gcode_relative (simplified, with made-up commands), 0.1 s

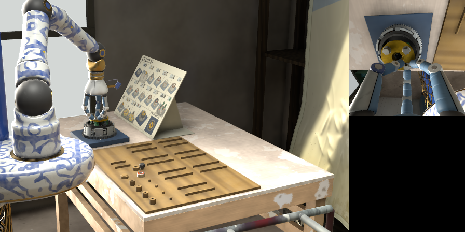R 267 443 106, -3 1 -100, -24 -97 0, 16, tips 0 -15 146, 13 9 146, -14 9 146. Base. Camera 144 -1590 708, 20 94 -29, 98 -21 1

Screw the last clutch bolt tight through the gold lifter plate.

G91 G1 X0.0 Y0.0 Z0.0 A0.0 B0.0 C0.0 S23.0
M100 (thumb) 0.0 0.0 1.2
M100 (middle) 1.2 -0.6 0.6
